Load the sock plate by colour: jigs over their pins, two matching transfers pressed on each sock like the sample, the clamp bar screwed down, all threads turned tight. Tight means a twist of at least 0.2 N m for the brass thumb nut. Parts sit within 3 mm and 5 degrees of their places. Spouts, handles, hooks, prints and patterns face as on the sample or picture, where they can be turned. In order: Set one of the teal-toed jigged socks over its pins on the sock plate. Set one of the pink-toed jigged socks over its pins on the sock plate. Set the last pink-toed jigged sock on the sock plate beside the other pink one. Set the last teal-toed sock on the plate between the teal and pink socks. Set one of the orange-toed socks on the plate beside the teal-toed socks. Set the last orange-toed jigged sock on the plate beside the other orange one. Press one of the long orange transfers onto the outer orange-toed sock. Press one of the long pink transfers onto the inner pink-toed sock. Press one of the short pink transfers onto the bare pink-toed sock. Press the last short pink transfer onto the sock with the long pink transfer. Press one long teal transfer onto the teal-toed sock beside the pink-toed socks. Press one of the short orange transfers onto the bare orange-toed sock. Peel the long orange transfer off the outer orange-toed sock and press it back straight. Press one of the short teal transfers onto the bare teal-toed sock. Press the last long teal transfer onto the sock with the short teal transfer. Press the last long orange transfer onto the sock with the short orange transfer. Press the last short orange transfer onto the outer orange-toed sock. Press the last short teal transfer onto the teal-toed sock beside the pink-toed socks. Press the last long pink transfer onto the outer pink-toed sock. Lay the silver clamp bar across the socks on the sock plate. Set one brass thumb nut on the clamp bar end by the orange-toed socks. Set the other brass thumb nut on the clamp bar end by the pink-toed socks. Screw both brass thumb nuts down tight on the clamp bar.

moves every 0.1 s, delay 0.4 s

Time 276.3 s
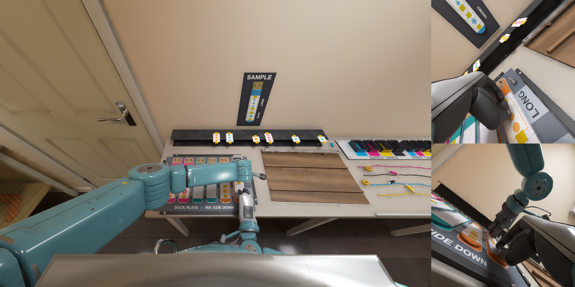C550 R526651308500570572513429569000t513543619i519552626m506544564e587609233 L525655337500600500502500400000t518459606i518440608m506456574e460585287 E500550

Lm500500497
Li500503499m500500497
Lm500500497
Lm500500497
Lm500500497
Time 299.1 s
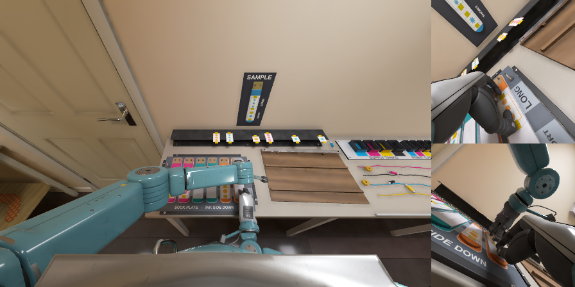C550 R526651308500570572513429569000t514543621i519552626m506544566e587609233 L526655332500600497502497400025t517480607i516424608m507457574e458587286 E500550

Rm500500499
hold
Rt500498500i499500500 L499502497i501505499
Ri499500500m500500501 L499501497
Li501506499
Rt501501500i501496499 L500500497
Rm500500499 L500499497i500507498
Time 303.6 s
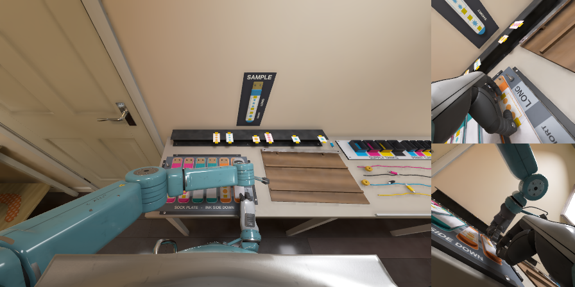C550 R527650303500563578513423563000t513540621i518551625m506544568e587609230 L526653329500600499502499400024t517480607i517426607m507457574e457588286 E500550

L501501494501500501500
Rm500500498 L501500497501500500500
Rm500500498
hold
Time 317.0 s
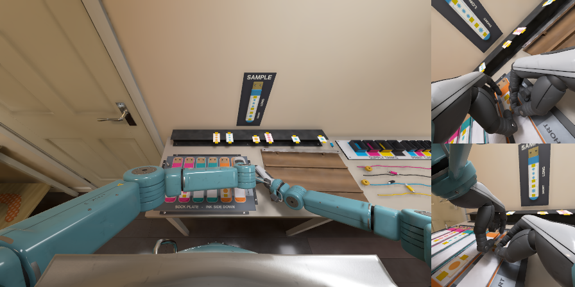C550 R530650326420559511495474597000t515539624i517549624m506544567e612586260 L526649330500600504502504400025t518481606i517425607m507457574e456587287 E500550

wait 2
L499502501t499508505i499494503
L499499500t497516514i498489512
L498497500t496520517i499485518
R500501501 L498493499t498517512i500483513
L498493499500500500500t500512505i500490506
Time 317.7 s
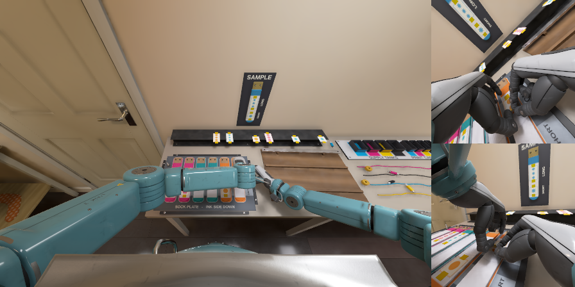C550 R530650326420559511495474597000t516539624i517549624m507545563e612586260 L526649330500600504502504400025t518481606i517425607m507457574e456587287 E500550

L499495500499501500500t501505501i500492501
L499496500t500502500
L499497500498501500500
L499497499
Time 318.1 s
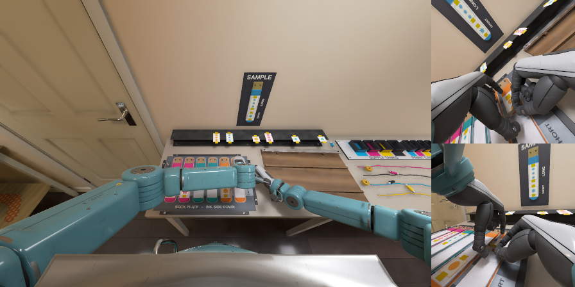C550 R530650326420559511495474597000t516539624i517549624m507545563e612586260 L525647330500600504502504400054t515501623i515408624m507457574e455587287 E500550

L499496499498501500500
hold
L499500500
L499504500
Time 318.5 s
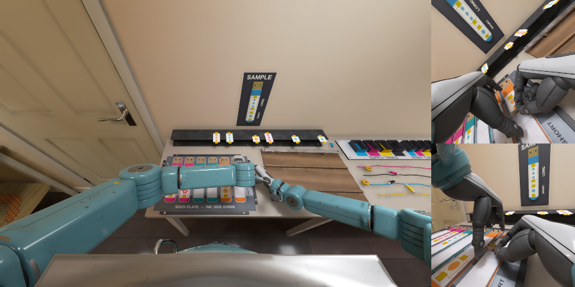C550 R530650326420559511495474597000t516539624i517549624m507545563e612586260 L524645330500600502501502400063t515506624i515400625m507457574e453586288 E500550

L499506500
L500507500
L501507500
L500506501
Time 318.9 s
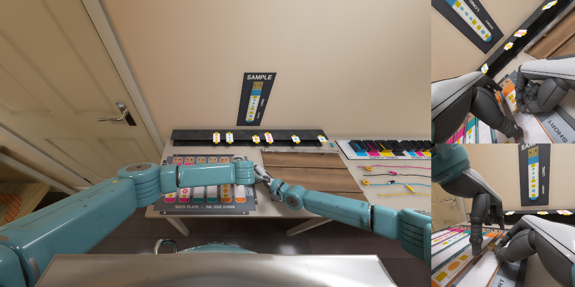C550 R530650326420559511495474597000t516539624i517549624m507545563e612586260 L524645329500600501500501400063t515506624i515400625m507457574e453586289 E500550

L500506501e501498501
L500506500
L500504500
L500503500
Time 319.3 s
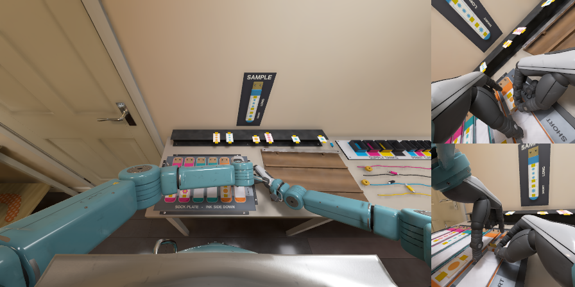C550 R530650326420559511495474597000t516539624i517549624m507545563e612586260 L524648329500600500500500400063t515506624i515400625m507457574e453587288 E500550

hold
hold
hold
L500501500
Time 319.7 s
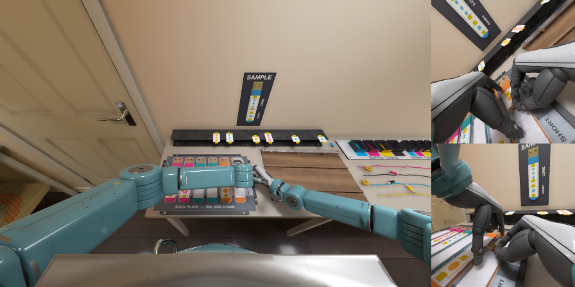C550 R530650326420559511495474597000t516539624i517549624m507545563e612586260 L524650329500600501500501400063t515506624i515400625m507457574e453587288 E500550

L500503500
L500506500
L500506501
hold
L500502500
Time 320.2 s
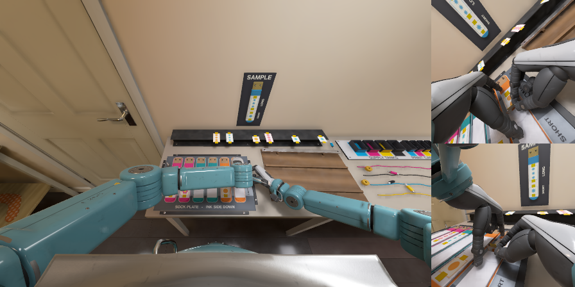C550 R530650326420559511495474597000t516539624i517549624m507545563e612586260 L524650329500600501500501400063t515506624i515400625m507457574e454587288 E500550

hold
hold
L500500500t501500501
L500498500i501500500
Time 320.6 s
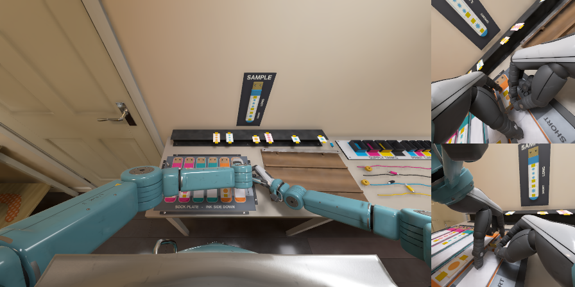C550 R530650326420559511495474597000t516539624i517549624m507545563e612586260 L524651330500600501500501400064t515507624i515400625m507457574e454587287 E500550

L503498500
Rt499513495 L505498500t500499501
L507499500t500499500
L506500501t500499500
L504503501t500500499i499500500
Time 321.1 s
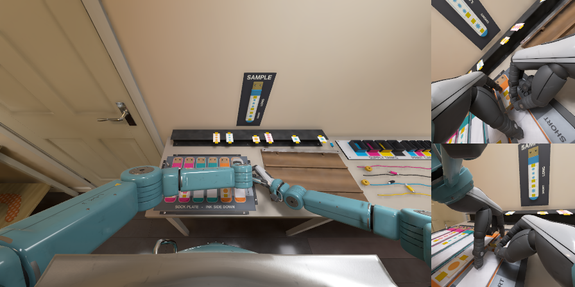C550 R530650326420559511495474597000t516539624i517549624m507545563e612586260 L524651329500600500500500400064t515507624i515400625m507457574e454587287 E500550

L502505500t500501500
L500506500
L500506500t503500500
L499506500t501499500
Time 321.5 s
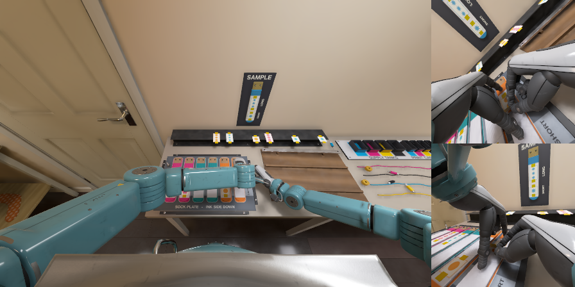C550 R530650326420559511495474597000t516539624i517549624m507545563e612586260 L527651329500600501500501400063t515506625i516400625m507457574e457587287 E500550

L499506499i501500500
hold
Lt501497500
hold
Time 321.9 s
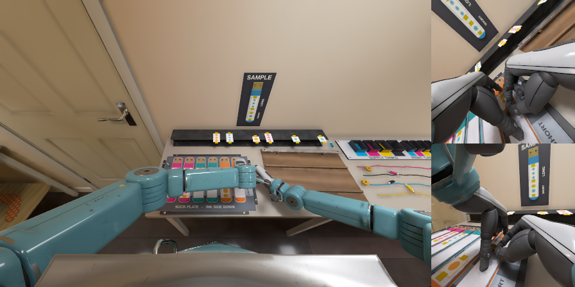C550 R530650326420559511495474597000t515539624i517549624m507545563e612586260 L527652330500600501500501400065t515508624i514400625m507457574e457587287 E500550

Li502501500
Lt502496501
hold
R501500501
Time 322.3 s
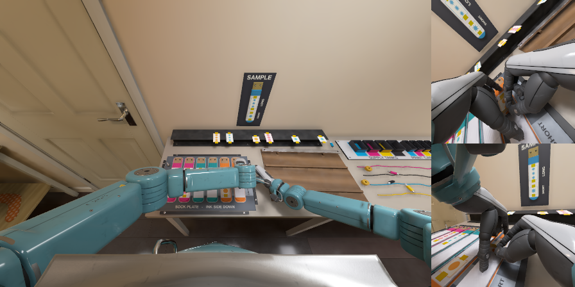C550 R530650326420559511495474597000t515539624i517549624m507545563e612586260 L527652330500600500500500400066t514509624i514399625m507457574e457587287 E500550

R500499501 Lt502495502i502502501
R500498501
R500497501 Lt502494502i501503501
R500497501 Li501503501
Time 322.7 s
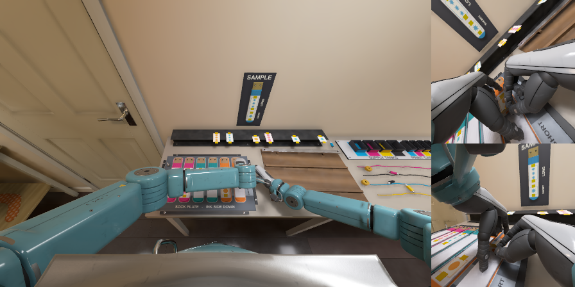C550 R530650326420559511495474597000t515539624i517549624m507545563e612586260 L527652330500600500500500400066t515509623i515399625m507457574e457587287 E500550

R500497501
R501498500
R501499500 Lt502494502
hold
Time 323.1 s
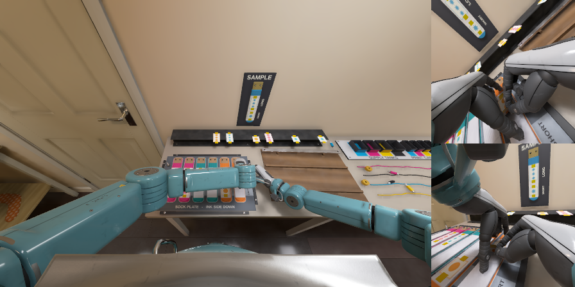C550 R530649326420559511495474597000t515539624i517549624m507545563e612585260 L527652330500600500500500400065t515508624i515399625m507457574e457587287 E500550

R500500501 Lt502493502i501504502
hold
Lt502494501
hold
